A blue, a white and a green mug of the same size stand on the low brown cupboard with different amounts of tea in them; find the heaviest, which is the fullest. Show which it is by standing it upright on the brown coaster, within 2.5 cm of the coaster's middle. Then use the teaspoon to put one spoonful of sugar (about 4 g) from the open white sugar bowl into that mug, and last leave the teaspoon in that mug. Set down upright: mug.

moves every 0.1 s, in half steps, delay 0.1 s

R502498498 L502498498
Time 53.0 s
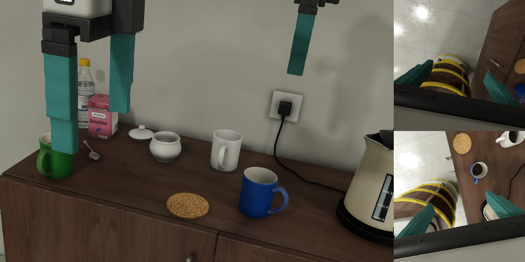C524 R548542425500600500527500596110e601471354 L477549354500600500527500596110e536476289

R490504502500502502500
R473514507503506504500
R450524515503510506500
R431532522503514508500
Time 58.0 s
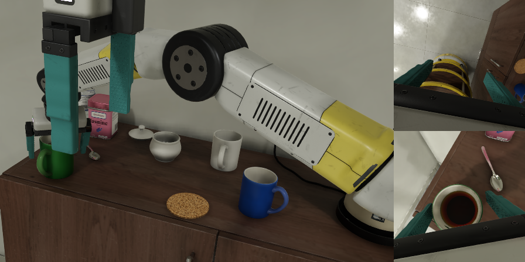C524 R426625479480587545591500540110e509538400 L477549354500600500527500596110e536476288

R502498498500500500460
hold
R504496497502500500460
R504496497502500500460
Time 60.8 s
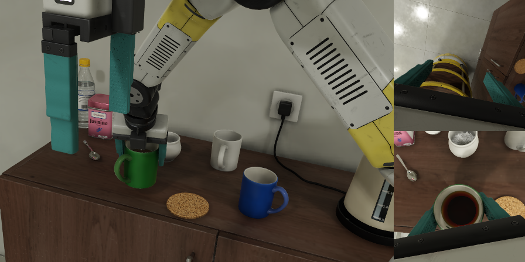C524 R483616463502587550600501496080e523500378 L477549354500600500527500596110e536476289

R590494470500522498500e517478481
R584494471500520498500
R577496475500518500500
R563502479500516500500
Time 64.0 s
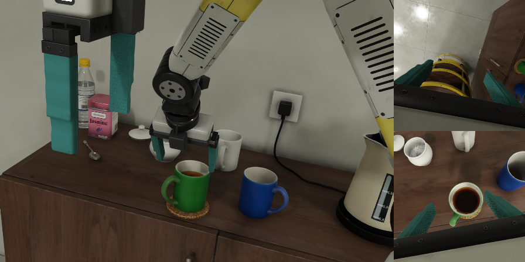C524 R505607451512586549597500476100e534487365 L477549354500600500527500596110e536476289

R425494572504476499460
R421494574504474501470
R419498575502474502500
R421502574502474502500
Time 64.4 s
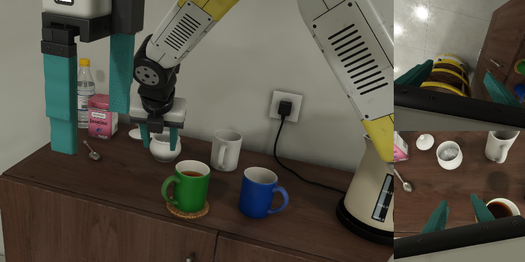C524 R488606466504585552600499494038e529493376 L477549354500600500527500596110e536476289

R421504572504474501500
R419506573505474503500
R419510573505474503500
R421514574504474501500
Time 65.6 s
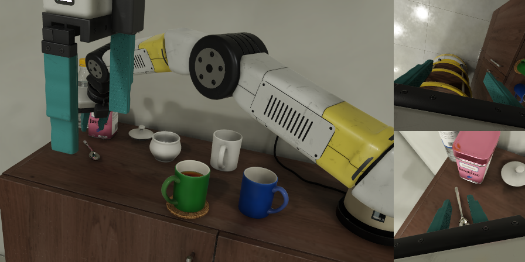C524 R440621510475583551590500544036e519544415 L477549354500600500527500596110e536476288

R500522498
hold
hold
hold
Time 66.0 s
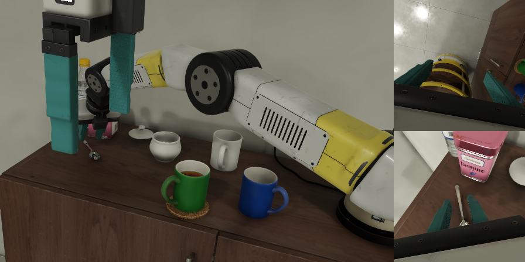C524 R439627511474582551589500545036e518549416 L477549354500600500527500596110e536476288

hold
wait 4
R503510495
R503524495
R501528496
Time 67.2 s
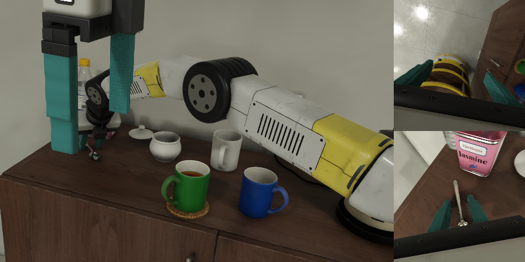C524 R439635511474582551589500545036e517553416 L477549354500600500527500596110e536476289

hold
hold
R504498497500500500464
hold
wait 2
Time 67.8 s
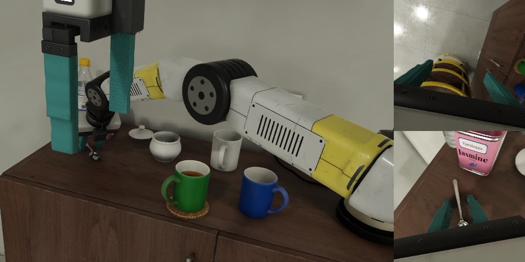C524 R439635510474582551589500545036e517554416 L477549354500600500527500596110e536476288

hold
R499496496
hold
hold
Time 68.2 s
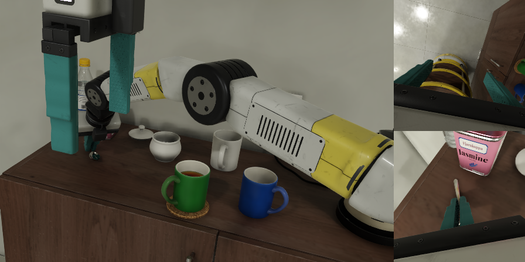C524 R439635510474582551589500545006e517554416 L477549354500600500527500596110e536476289

hold
hold
R503476495502502500500
R505458493502504500500
R508454486500508500500
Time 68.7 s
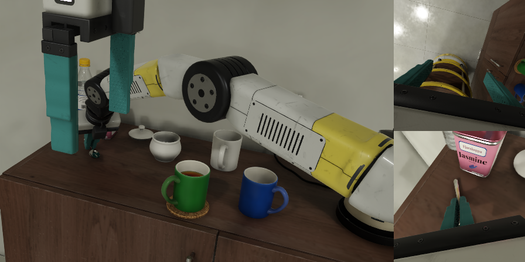C524 R439632510474582552590500544006e517553416 L477549354500600500527500596110e536476288

R513466480500516500500
R517480471500524500500
R520492462500530500500
R522496460500534498500e474490466
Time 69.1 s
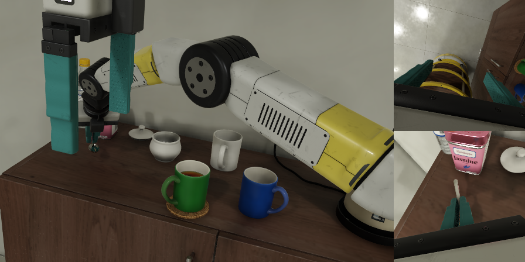C524 R441627506482582554595500531006e515544411 L477549354500600500527500596110e536476289

R524498459500536498500
R526498459500536500500
R525498457500536500500
R523498458500536498500
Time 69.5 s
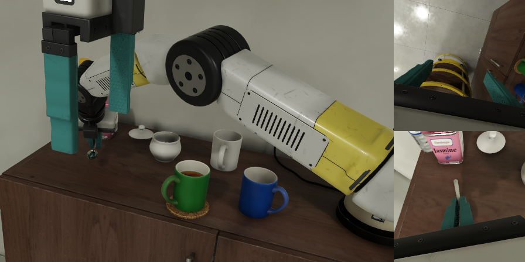C524 R446627497497582557600501505006e510540403 L477549354500600500527500596110e536476289

R523498458500536498500
R525498455502536500500
R525498455502536500500
R523500456500536498500
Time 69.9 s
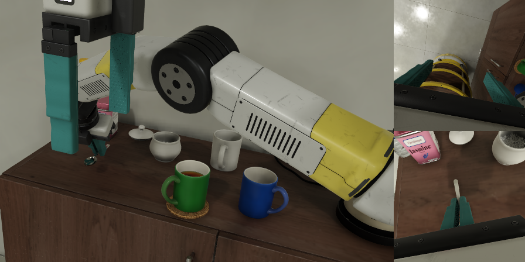C524 R451627488513582556597501478006e505540396 L477549354500600500527500596110e536476289

R523500456500536498500
R523498456500536500500
R523498456500536500500
R523498456500536500500
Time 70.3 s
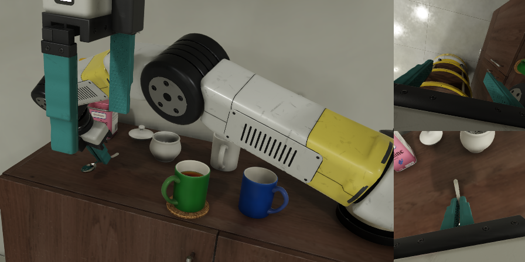C524 R456627479528582551587500452006e502543391 L477549354500600500527500596110e536476289

R525500453500536500500
R525498455500536500500
R523498456500536500500
R523498454498536498500
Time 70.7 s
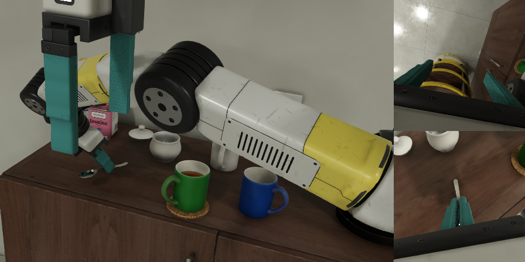C524 R461627469540582541571501430006e500545389 L477549354500600500527500596110e536476289

R521500454498534500500
R518506462500528500500
R515510471500522500500
R511522480500514500500
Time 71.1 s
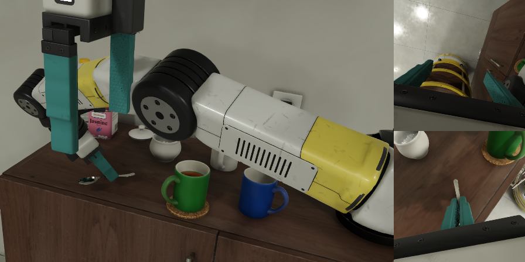C524 R464629461549582530553500415006e499548389 L477549354500600500527500596110e536476289

R506530489500506500500
R503528495
R502518498500500500515
R504508497
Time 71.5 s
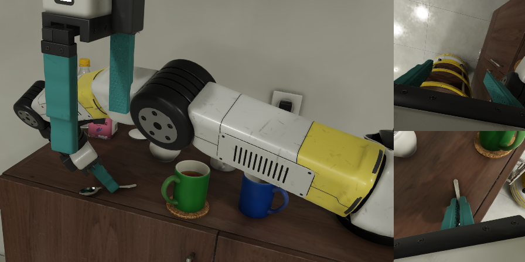C524 R465634459550582528549500413006e499552390 L477549354500600500527500596110e536476289

hold
hold
hold
hold
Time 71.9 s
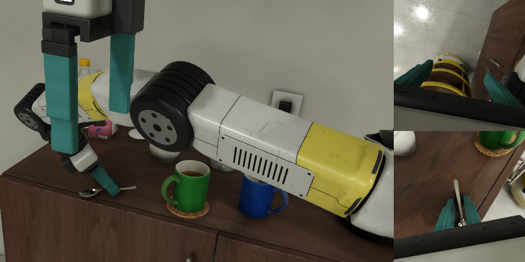C524 R465635459550582528549500413021e499553390 L477549354500600500527500596110e536476289

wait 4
R502498500
hold
hold
R504498497
hold
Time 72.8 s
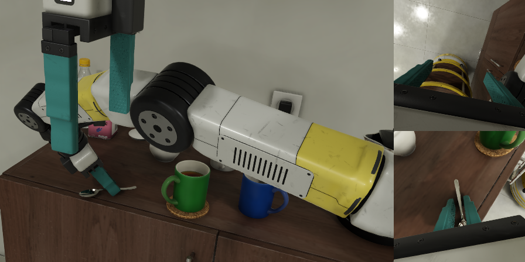C524 R465635459550582528549500413021e499554390 L477549354500600500527500596110e536476289

R504494497
R504476497
R502456498500500502516
R502452498497500507500
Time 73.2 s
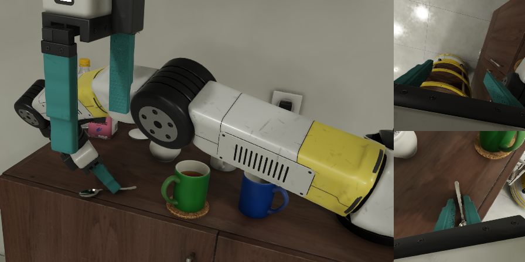C524 R465632459550582528549500413021e499552390 L477549354500600500527500596110e536476289

R504456497494500511500
R504470499489500518500
R504484499486500525500
R506490501485500531500
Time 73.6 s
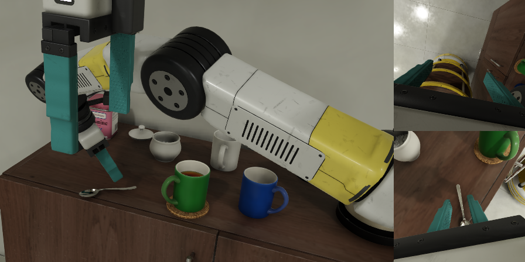C524 R466625460541588523549500413037e502540390 L477549354500600500527500596110e536476289

R506490499483500533500
R504488499481500534500
R504488499481500534500
R504486499481500534500
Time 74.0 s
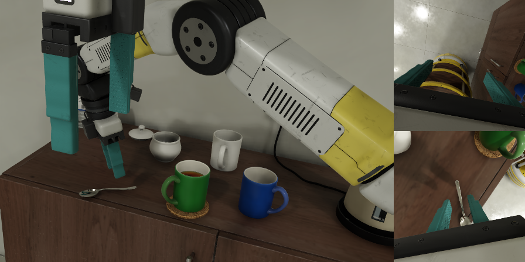C524 R466623460518598510549500413037e512525395 L477549354500600500527500596110e536476289

R504486499481500534500
R504486499481500534500
R504486499481502534500
R504484499481500534500
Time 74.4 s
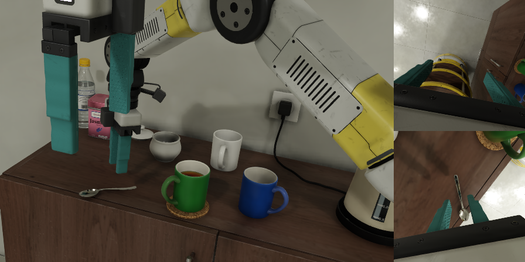C524 R467621460493600496549500413037e524515403 L477549354500600500527500596110e536476289

R504484499481500532500
R504488497483500529500
R504496497485500529500
R504518499490500522500
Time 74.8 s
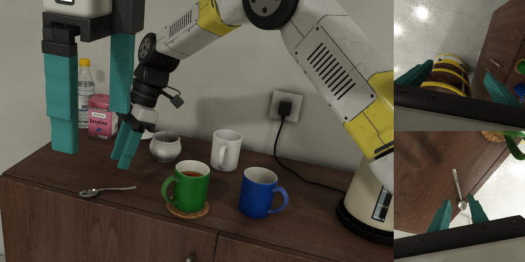C524 R467618460470594483549500413037e536512411 L477549354500600500527500596110e536476289

R504540499492500514500
R502546498495500507500
R502540498
R501522496
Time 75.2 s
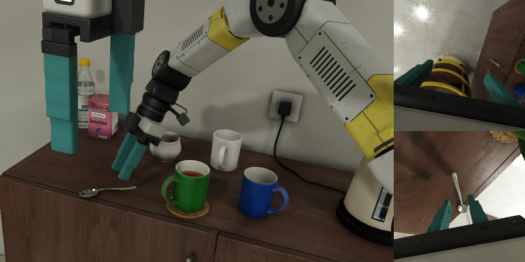C524 R468627461462590478549500413037e541516418 L477549354500600500527500596110e536476289

hold
hold
hold
R502514498500502500500
R503528495
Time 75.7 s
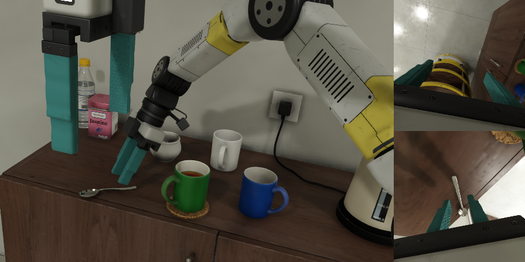C524 R468628461462590479549500413037e540518419 L477549354500600500527500596110e536476289

R503528495
R501520496
R499514496
R499512496
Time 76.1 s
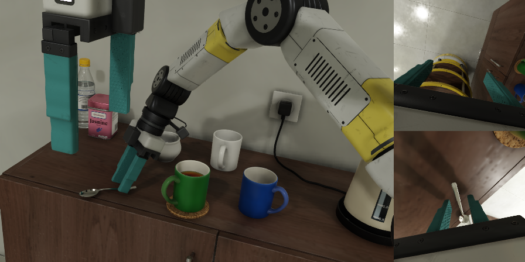C524 R468634460462590479548500412037e540520420 L477549354500600500527500596110e536476289

R502506498
R502502498500502500500
R502502498500502500464
hold
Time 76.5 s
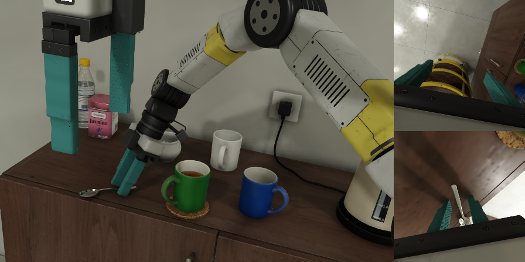C524 R468636460461590479547500412036e539521420 L477549354500600500527500596110e536476289

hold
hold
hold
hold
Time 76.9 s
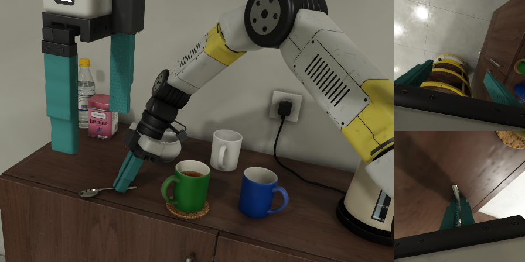C524 R468636460461590479547500412007e539521420 L477549354500600500527500596110e536476289

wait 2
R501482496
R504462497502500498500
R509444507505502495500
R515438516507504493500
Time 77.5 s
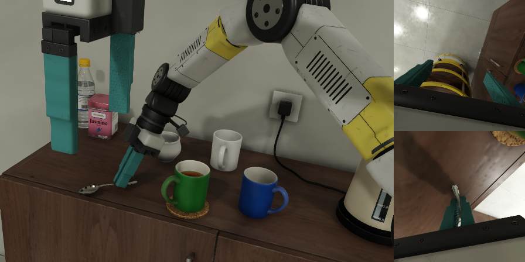C524 R468631460462591480547500412008e540519419 L477549354500600500527500596110e536476289

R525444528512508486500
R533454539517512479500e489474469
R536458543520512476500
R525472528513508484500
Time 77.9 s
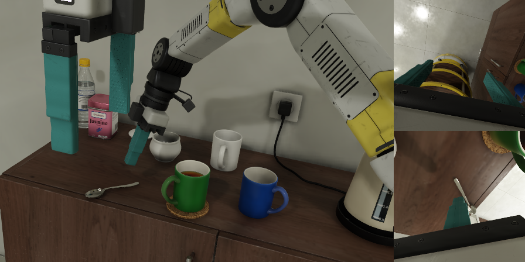C524 R474620468472596492541504409000e539511413 L477549354500600500527500596110e536476289

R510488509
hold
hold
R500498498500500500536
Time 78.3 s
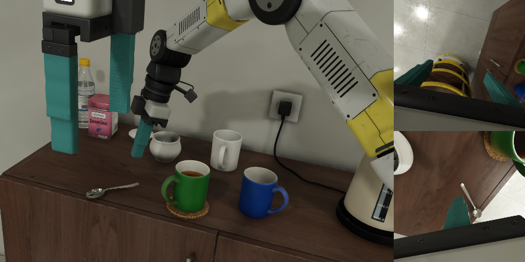C524 R476618471477597496539506408000e538510410 L477549354500600500527500596110e536476289

R495506497496494503500
R489514496493488507500
R483524497490480512500
R477532494487474516500
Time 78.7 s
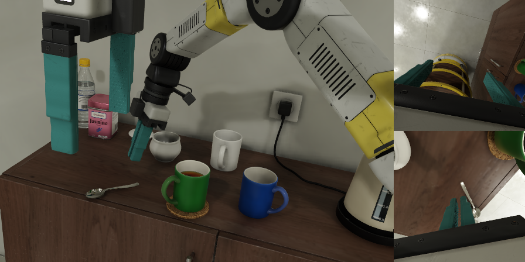C524 R474620470474596491544504411019e538512413 L477549354500600500527500596110e536476289

R475532496485474517500
R477530496486478515500
R485534494490484512500
R491536495493490507500
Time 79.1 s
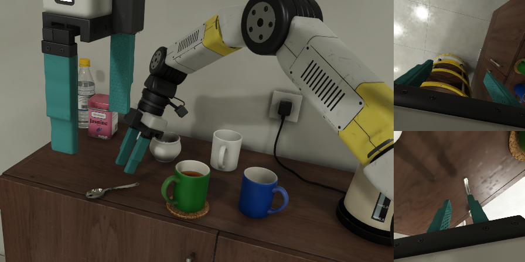C524 R469628470467591476560500420036e539525422 L477549354500600500527500596110e536476289

R498530498497496505500
R500522498
R502514498
R502508498
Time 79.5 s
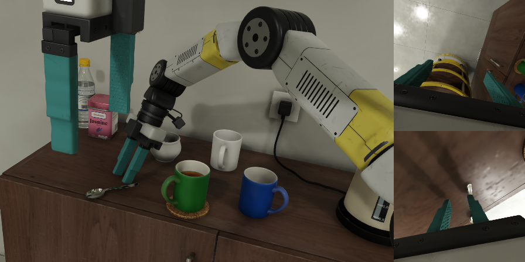C524 R468634470466590472562500422036e539532426 L477549354500600500527500596110e536476288

R502500498
R503490495
R504482485
R506478475
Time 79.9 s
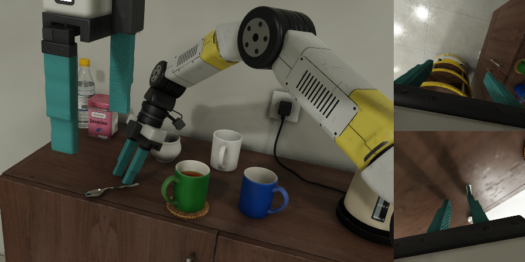C524 R468634469465590473562500422036e539532426 L477549354500600500527500596110e536476289

R506484466
R508494466
R506498477
hold
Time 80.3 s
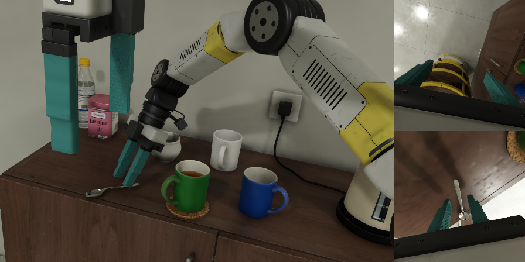C524 R469632463465590473562500422036e540525423 L477549354500600500527500596110e536476289

hold
hold
hold
R500506498500502500500
R500512498500506500500
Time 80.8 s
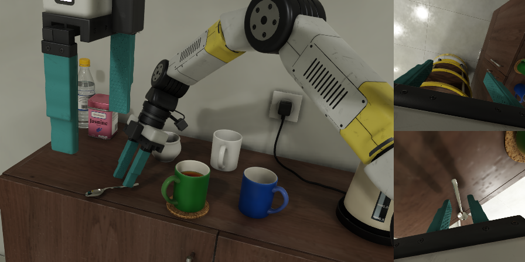C524 R469632463465590473562500422036e540524423 L477549354500600500527500596110e536476289

R500514498500506500500
R500510498
R502508498
R502508498
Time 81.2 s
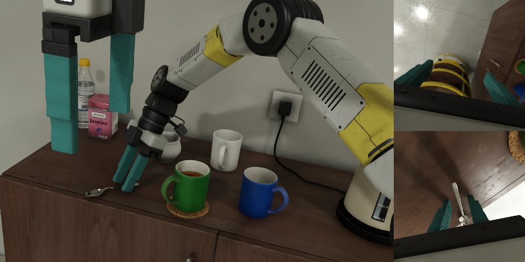C524 R469635463465590474560500420036e540525423 L477549354500600500527500596110e536476289

hold
hold
R502502498500500500464
hold
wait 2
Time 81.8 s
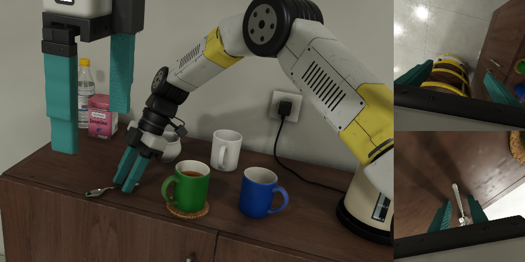C524 R469636463464590474560500420036e540526424 L477549354500600500527500596110e536476289

hold
hold
hold
hold
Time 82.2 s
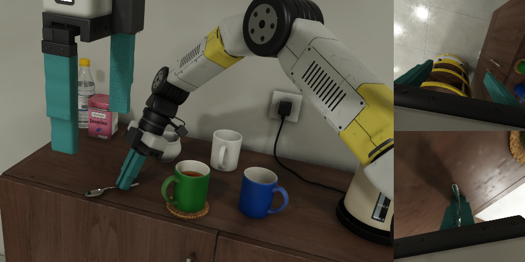C524 R469636463464590474559500420007e540526424 L477549354500600500527500596110e536476289

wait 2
R502480498
R504458499502502498500
R510440509507504495500
R517438519510508490500
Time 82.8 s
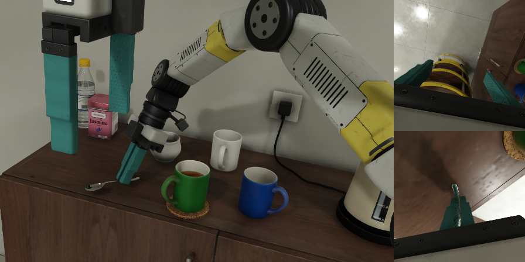C524 R469630463465590475559500419007e540523422 L477549354500600500527500596110e536476289

R528442534515512483500
R538448544519514479500
R543452550522516476500
R543456552522516474500
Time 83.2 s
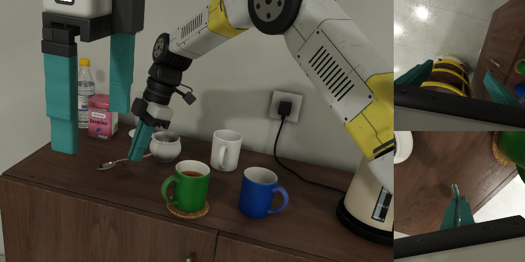C524 R476618472476596489551503414007e539514415 L477549354500600500527500596110e536476289

R543456552522518472500
R545458551522518472500
R545462549522516472500
R545466549522516472500
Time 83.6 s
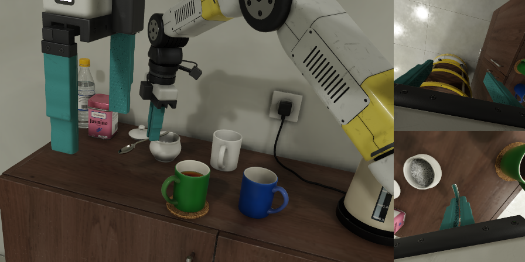C524 R486609484495600507540508409007e535512409 L477549354500600500527500596110e536476289

R545468549521518470500
R547470549519518470500
R547472549519518470500
R545476547517516469500
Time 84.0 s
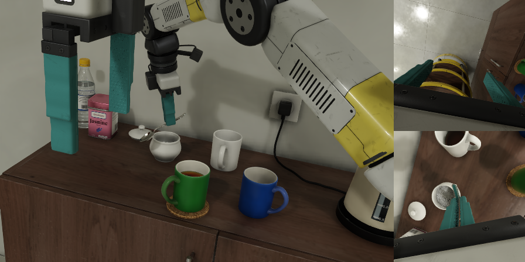C524 R495603495519596521530515406007e528516407 L477549354500600500527500596110e536476289

R544480545515516469500
R544482541516516473500
R534486531513512480500
R521490519508508485500
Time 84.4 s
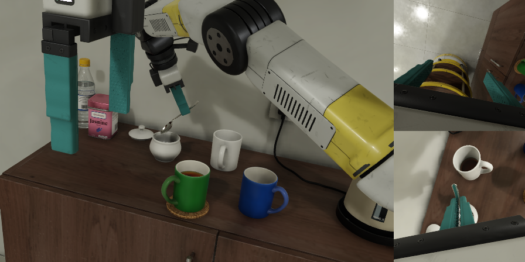C524 R504599505541587528522520405007e522528411 L477549354500600500527500596110e536476289

R514494510505504491500
hold
hold
hold
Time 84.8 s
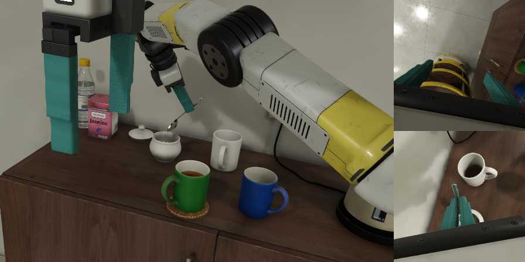C524 R506598508547584529521521405007e521534413 L477549354500600500527500596110e536476288

R501514496
R499532496500500498500
R500542498499500496500
R502542498499500496500
